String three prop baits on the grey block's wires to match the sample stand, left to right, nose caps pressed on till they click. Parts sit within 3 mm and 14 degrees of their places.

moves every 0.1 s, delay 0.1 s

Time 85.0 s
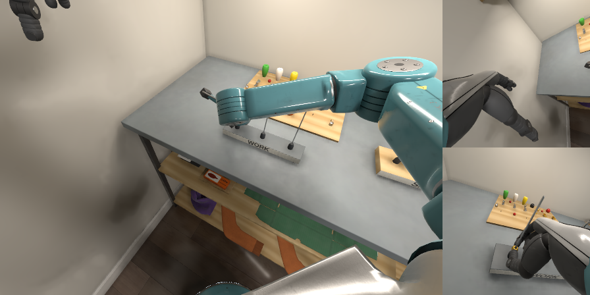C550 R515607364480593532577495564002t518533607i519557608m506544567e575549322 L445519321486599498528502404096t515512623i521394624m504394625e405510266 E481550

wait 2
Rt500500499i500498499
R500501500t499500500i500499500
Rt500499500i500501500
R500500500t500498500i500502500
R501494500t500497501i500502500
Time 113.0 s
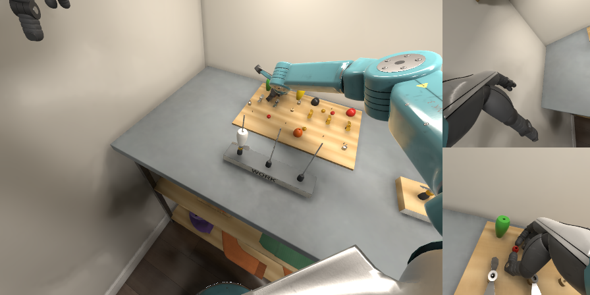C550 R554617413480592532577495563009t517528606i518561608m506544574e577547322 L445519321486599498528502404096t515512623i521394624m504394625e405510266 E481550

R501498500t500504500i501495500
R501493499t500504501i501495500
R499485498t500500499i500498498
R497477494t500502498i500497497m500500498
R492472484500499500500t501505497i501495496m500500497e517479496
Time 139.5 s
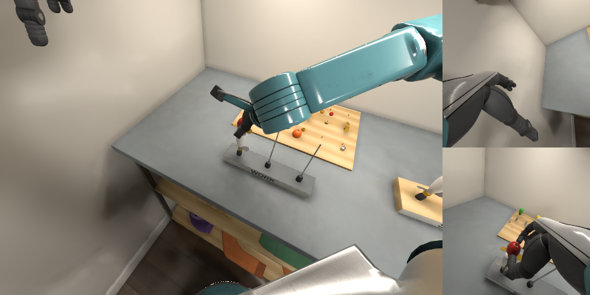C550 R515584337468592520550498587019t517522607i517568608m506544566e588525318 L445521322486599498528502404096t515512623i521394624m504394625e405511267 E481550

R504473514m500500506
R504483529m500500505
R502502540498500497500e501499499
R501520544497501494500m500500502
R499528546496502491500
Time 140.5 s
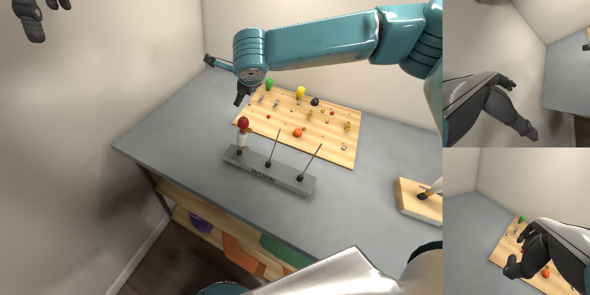C550 R517589371486598512552497585020t517523607i517571608m506544574e578526321 L445520322486599498528502404096t515512623i521394624m504394625e405510266 E481550

R500532545496502490500
R502532542497502492500
R506529534498501495500
R510525524500500497500
R510519514
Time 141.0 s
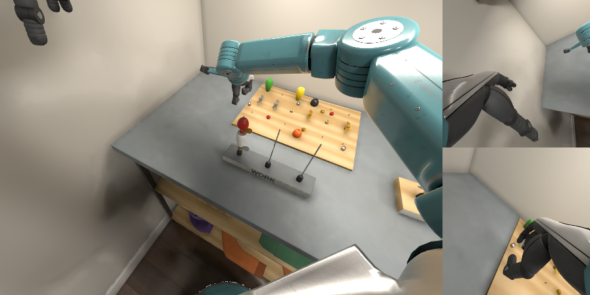C550 R519605393502600504554495584020t517523606i517571608m506544574e559537325 L445521322486599498528502404096t515512623i521394624m504394625e405510266 E481550

R508513507
R505507503
R503504501
hold
hold
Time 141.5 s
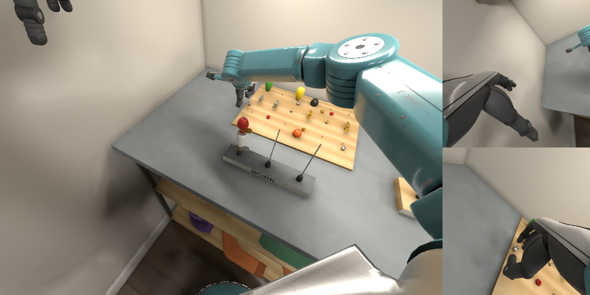C550 R522611397503600505554494584020t517523606i517571608m506544574e558542325 L445521322486599498528502404096t515512623i521394624m504394625e405510267 E481550

R500500500
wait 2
R509505505t500505500i501495500
R517511508
R518514508i500495500
R512514506t500502500i500495500e502505499
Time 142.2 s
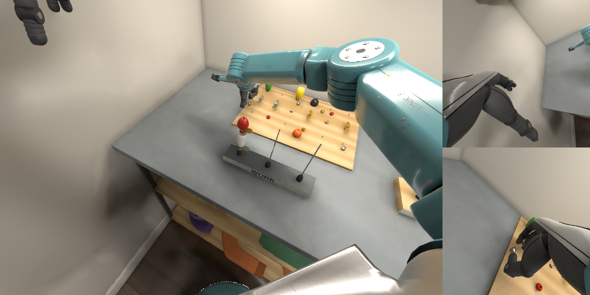C550 R527614399503600505554494584013t517526607i518567608m506544574e559543325 L445521322486599498528502404096t515512623i521394624m504394625e405510267 E481550

R505510503t500502500i500495500
R501505501i501495500
R500502500t501503500i501495500
Rt501504500i501495500
Rt500504500i500495500
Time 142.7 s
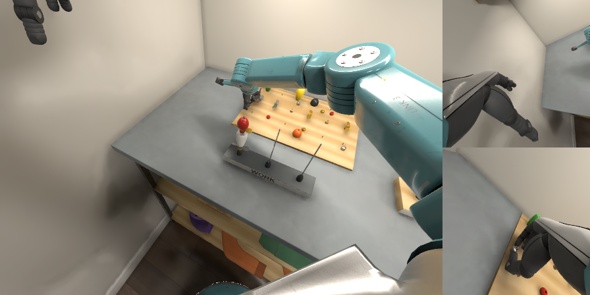C550 R529617400503600505554494584006t518530607i518559608m506544574e559545325 L445521322486599498528502404096t515512623i521394624m504394625e405510267 E481550

Rt500504500i500495500
R500496500t500500499i500499499
R500492500t500501498i500498498m500500499
R500485499t500503498i501496497m500500497
R499478498t501505497i501495497
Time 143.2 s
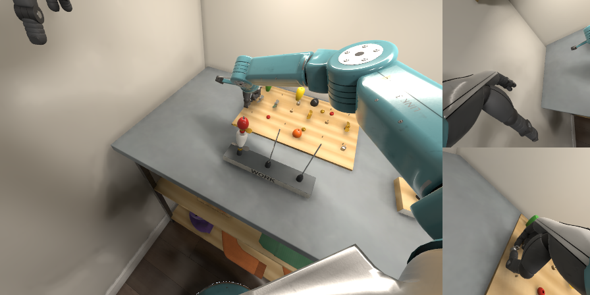C550 R529615400503600505554494584002t518532606i519556608m506544574e560544325 L445521322486599498528502404096t515512623i521394624m504394625e405510266 E481550

R498469494t501504498m500500497
R497461490500499500500t500505498i501494497m500500497
R495455486500497500500i501493497m500500497e517470497
R493453482499495500500m500500497e517467495
R492452480499494500500m500500497
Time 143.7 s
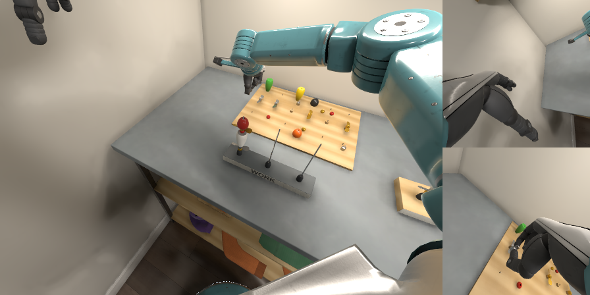C550 R527596396503600506551494586001t518534606i518556608m507544569e566534324 L445521322486599498528502404096t515512623i521394624m504394625e405510266 E481550

R492453480499494500500
R493456481499494500500m500500497
R493460483500495500500
R494468486
R496476489499499500500m500501498
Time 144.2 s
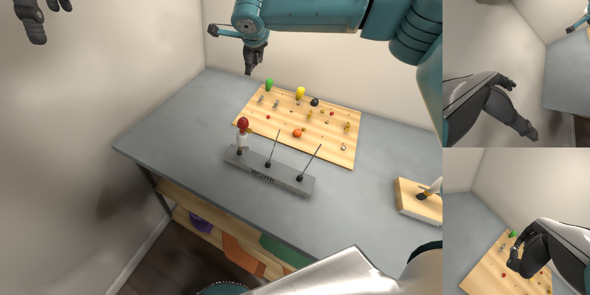C550 R523573386502600506542494590001t518534607i518556608m507544564e574521321 L445521322486599498528502404096t515512623i521394624m504394625e405510267 E481550

R498487494
Re499493498
hold
hold
hold
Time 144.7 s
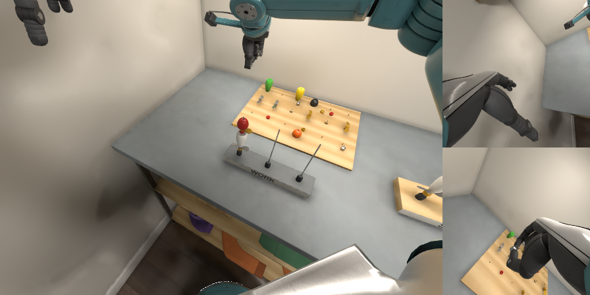C550 R523569384502600505542495591002t518534607i518556608m507545563e574517320 L445521322486599498528502404096t515512623i521394624m504394625e405511267 E481550

hold
B499500500
B491503500
B477508500
B463513500
R500496496501500500500 B454516500
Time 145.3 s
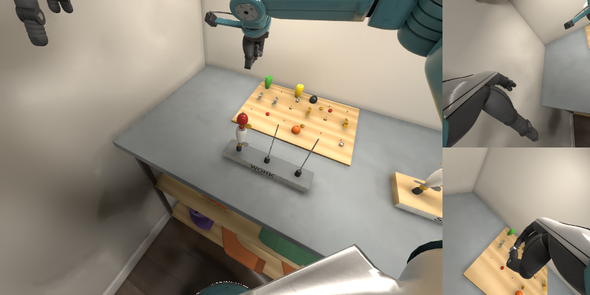C550 R523569383502600504542495591002t518534607i518556608m507545563e574517321 L445521322486599498528502404096t515512623i521394624m504394625e405510268 E481550

R500498498 B452517500
B458515500
B470510500
B485505500
hold
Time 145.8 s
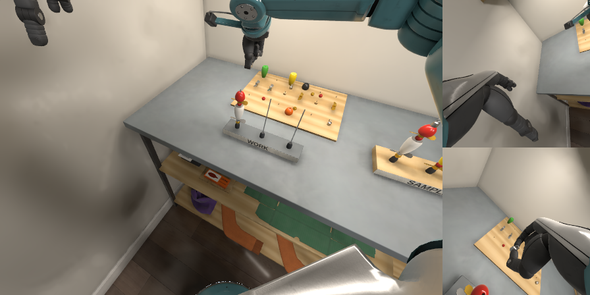C550 R523568384502600505542494591002t518534607i518556608m507545563e574517322 L445521322486599499528503404096t515512623i521394624m504394625e405511268 E481550

hold
hold
hold
R500499499
hold
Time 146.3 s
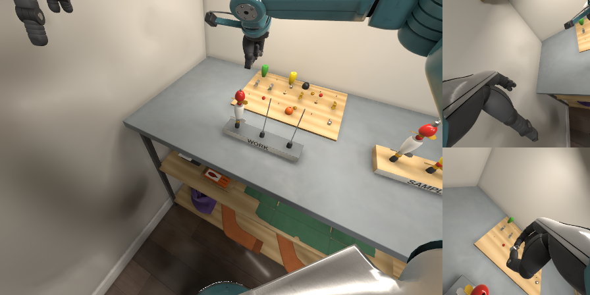C550 R523569384502600505542494591002t518534607i518556608m507545563e574517320 L445521322486599498528502404096t515512623i521394624m504394625e405511267 E481550

hold
hold
R495502491500499500500
R490505481500497500500
R485506471500492500500
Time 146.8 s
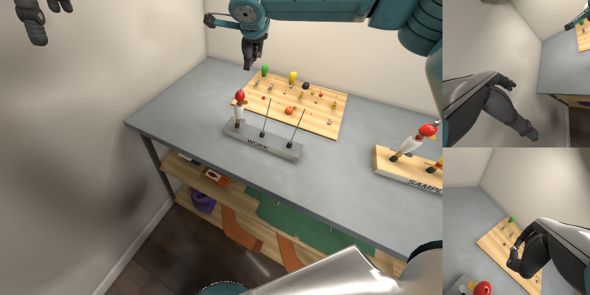C550 R521570381502600505541494591002t518534607i518556608m507545563e574517320 L445521322486599498528502404096t515512623i521394624m504394625e405511267 E481550

R483505464500489500500
R486503466500492500500
R492502474499496500500
R498504487
R503507498
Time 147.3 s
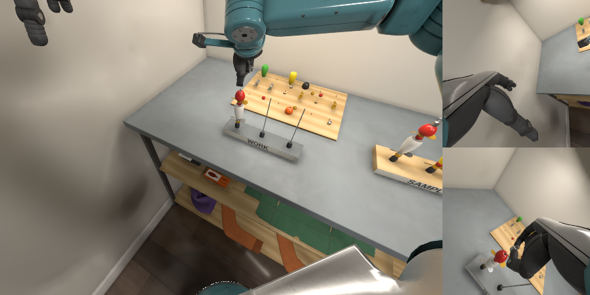C550 R515571366502600506529494595002t518534607i518556608m507545563e577517319 L445521322486599498528502404096t515512623i521394624m504394625e405511267 E481550

R504507503e502499499
R503505503e501498499
Re500500500
hold
hold
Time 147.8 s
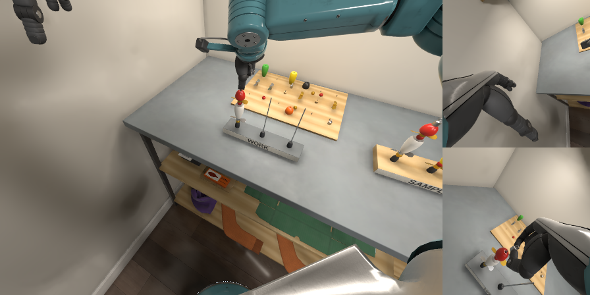C550 R517574366502600505529495595002t518534607i518556608m507545563e578517319 L445521322486599498528502404096t515512623i521394624m504394625e405510266 E481550

hold
hold
R499501501500499500500
R498501501
R497502500500498500500
R498503500
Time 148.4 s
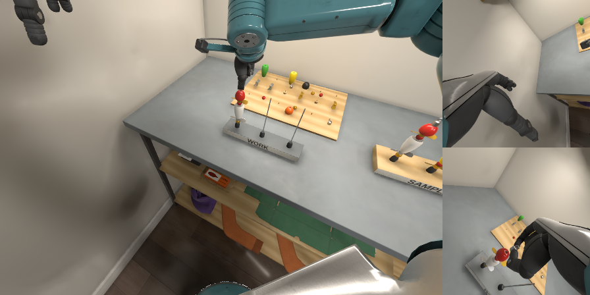C550 R516574367502600505529495596002t518534607i518556608m507545563e578517319 L445521322486599498528502404096t515512623i521394624m504394625e405510267 E481550

R499504500
R500505500
R500506500
R500506500
R500505500
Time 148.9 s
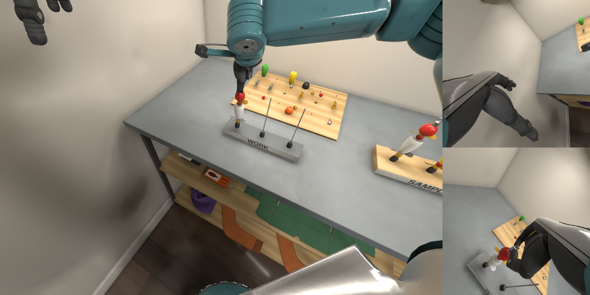C550 R516576367502600505527495596002t518534607i518556608m507545563e578518319 L445521322486599498528502404096t515512623i521394624m504394625e405510267 E481550

R500505500
R500504501
hold
hold
Rt500509495i502489493m500500501
R500503500t501515492i503484490
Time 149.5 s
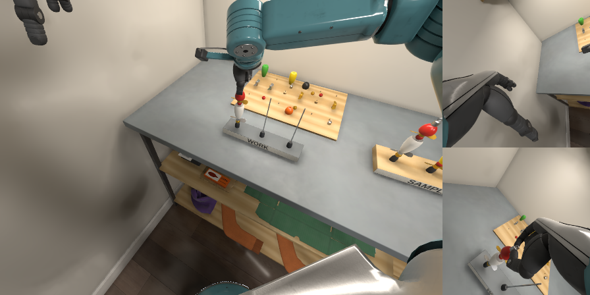C550 R515578367502600505527495596002t518534607i518556608m507545563e578519320 L445521322486599498528502404096t515512623i521394624m504394625e405510267 E481550

R500506500t502516490i504483488
R500509500t502517490i504482488
R500511500m500500499
R501514500
R501515501
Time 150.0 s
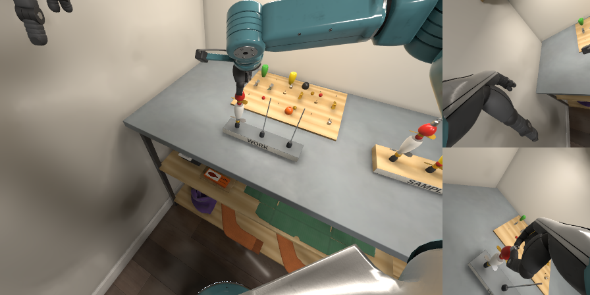C550 R515578367501600506527494596002t518534606i519556608m507545563e578520320 L445521322486599499528502404096t515512623i521394624m504394625e405511267 E481550

R501517501
hold
R501517501
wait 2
R501512501
R501507501
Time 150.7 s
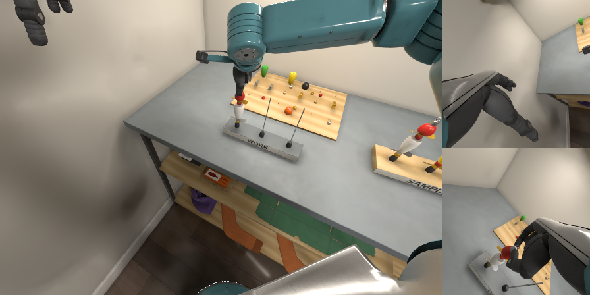C550 R515579367501600507527493596002t518534605i519557607m507545563e578520321 L445521322486599499528503404096t515512623i521394624m504394625e405511267 E481550

R500502501
R500499501499500500500
R500497501
R500495500
Rt502515492i503486491
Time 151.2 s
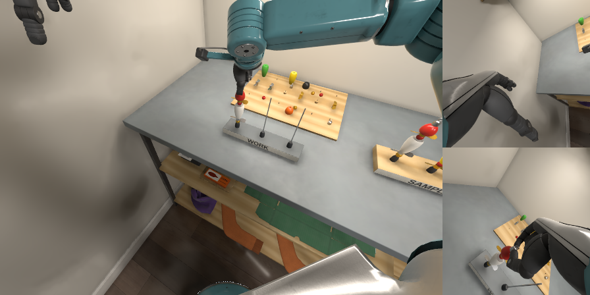C550 R515578366501600505527495596002t518534607i519556609m507545563e578520320 L445521322486599498528502404096t515512623i521394624m504394625e405510266 E481550

R500496500t502515491i503485490
Rt502517490i504484489
Rt502518488i504483487
hold
R500497500t501510495i502491494
R500499500t501500500i501500500
R500500500t500499500i500501500e499496499
Rt500498500i500502500e500496499
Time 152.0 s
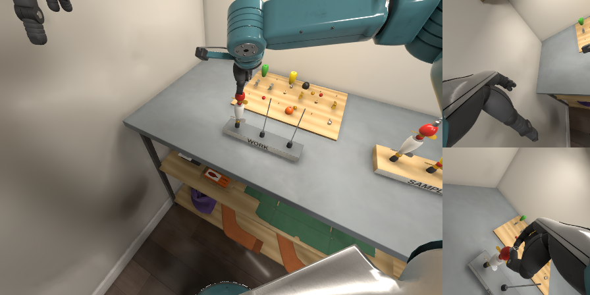C550 R515577367501600505527495596002t518533608i519556609m507545563e578519320 L445521322486599498528502404096t515512623i521394624m504394625e405510267 E481550

Rt500497500i499502500
Rt500497500i500503500
R503500499t500493499i499510499m500499504
R508496497t499490500i499513499m500499506
R517491496500501500500t499493500m500500507
